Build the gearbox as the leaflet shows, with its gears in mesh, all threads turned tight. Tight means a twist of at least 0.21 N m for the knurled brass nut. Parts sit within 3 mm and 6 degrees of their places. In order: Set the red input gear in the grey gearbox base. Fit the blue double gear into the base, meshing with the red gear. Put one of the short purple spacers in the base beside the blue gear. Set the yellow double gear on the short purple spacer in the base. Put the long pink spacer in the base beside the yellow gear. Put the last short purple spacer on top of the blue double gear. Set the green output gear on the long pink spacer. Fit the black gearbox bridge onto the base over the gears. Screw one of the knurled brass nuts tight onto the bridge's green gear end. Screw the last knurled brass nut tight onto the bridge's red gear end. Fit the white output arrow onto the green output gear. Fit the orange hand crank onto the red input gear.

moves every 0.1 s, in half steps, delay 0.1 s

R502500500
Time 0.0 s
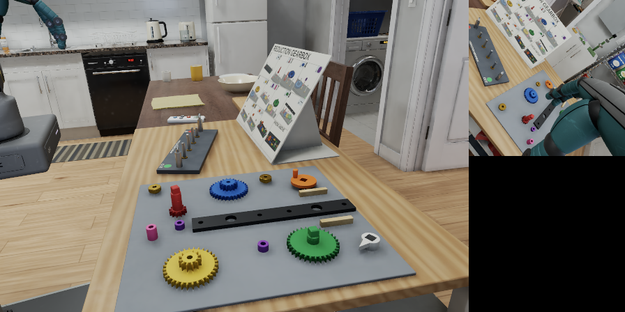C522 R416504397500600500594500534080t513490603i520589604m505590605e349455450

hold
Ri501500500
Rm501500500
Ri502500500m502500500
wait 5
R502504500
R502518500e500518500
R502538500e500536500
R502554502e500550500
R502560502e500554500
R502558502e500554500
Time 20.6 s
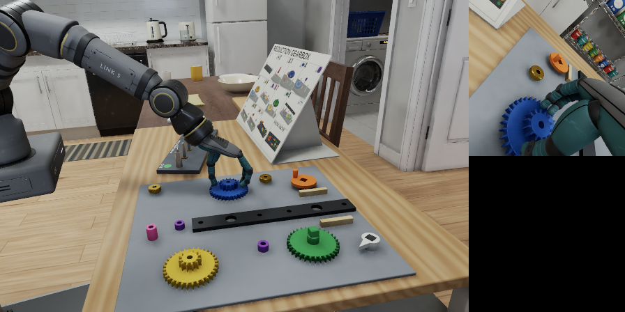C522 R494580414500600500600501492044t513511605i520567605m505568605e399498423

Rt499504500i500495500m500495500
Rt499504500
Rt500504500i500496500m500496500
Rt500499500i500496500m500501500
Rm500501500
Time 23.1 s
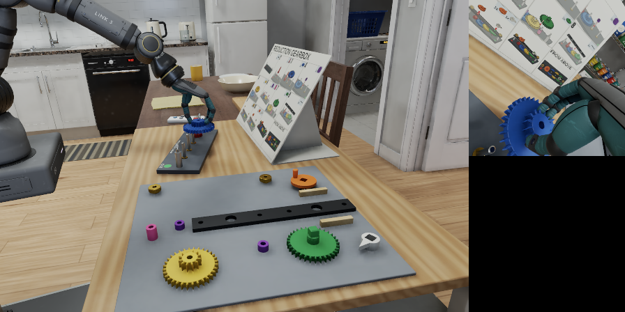C522 R471560475500600500600500492030t513518604i520559605m506562605e379476455

R470504582
R479508559
R488508534
hold
R498502504
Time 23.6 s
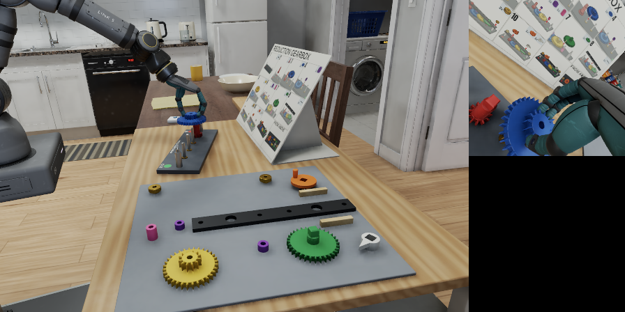C522 R467561487500600500600500492030t513518604i520559605m506562605e378476459

hold
hold
hold
R502514500
R502528500
R502528500
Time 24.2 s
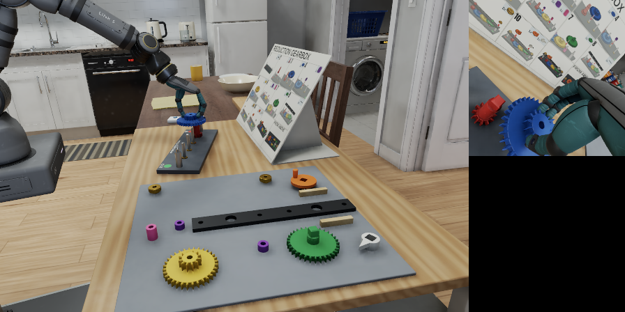C522 R467563487499600500600501492030t513518604i520559605m506562605e378477460

hold
R500512498
R500512498
R500512500
R500506500t502516497i499494499m499491497
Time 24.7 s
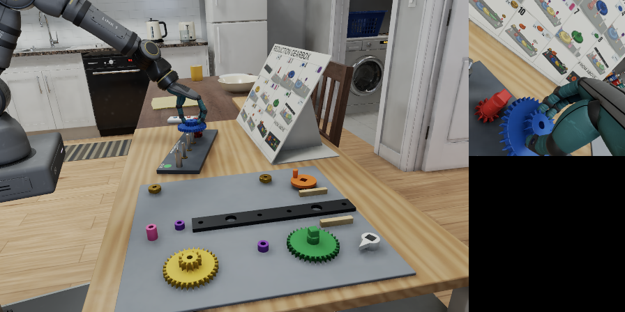C522 R467567487499600500600501492030t513518604i520559605m506562605e380478461

hold
hold
hold
R502514498
R502530498
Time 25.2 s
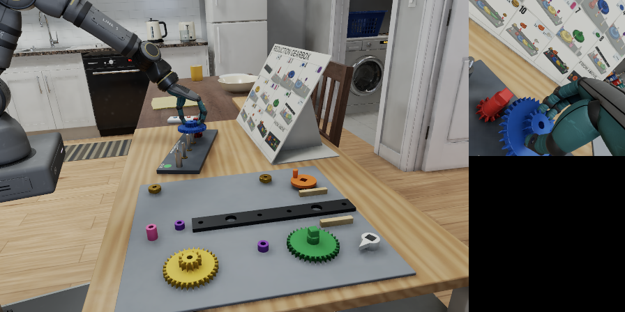C522 R467568487500600500600500492030t513518605i520559605m505562605e380478461

R500542500
R500544500
R500540500
R500534500
R500522498
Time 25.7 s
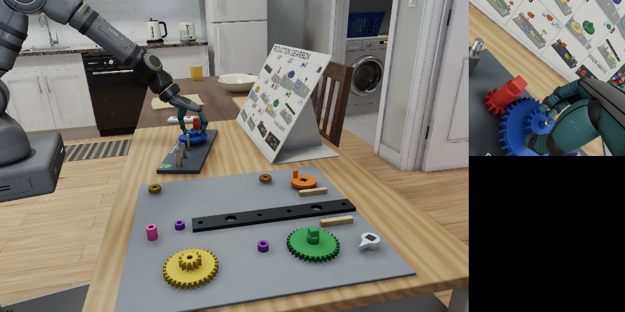C522 R467576487500600500600500492030t513518605i520559605m505561605e383481465

R500516500
R500514500498500500500
hold
Rt500516496m500492498
hold
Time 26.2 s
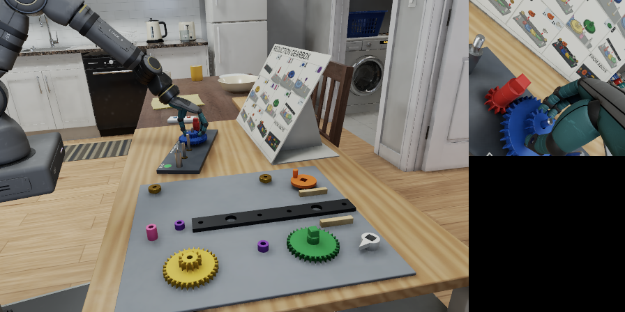C522 R467576487500600500600500492029t513518604i520559605m505561604e383481465

R500508500
R500500500
R502496500
hold
R502500500500496500500
R500502500500488500500
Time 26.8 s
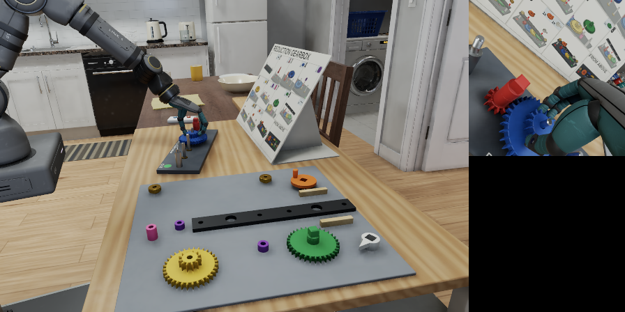C522 R467576487500600500600500493029t513518604i520559605m505561605e383481465

R500504500500486500500
R500508500
R502512500t499515497
R502512498500498500500
R502510498
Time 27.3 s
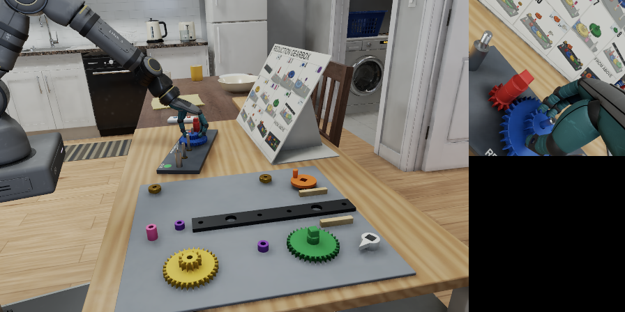C522 R467577487500600500600500499030t512518604i520559605m505561605e384481464

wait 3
Rt500508498i500497499m500496499
Rt500499500i500499500m500499500
Ri500501500m500501500
Rt500499500i500502500m500502500
Rt500499500i500503500m500503500
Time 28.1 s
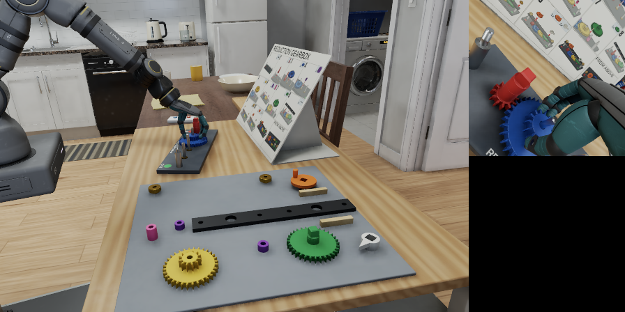C522 R467578487500600500600500499032t513516605i520559605m505562605e384481465

R500500500t500498500i500503500m500503500
Rt500493500i500509500m500506500
Rt500493500i500509500m500504500
Rt500496500i500506500
hold
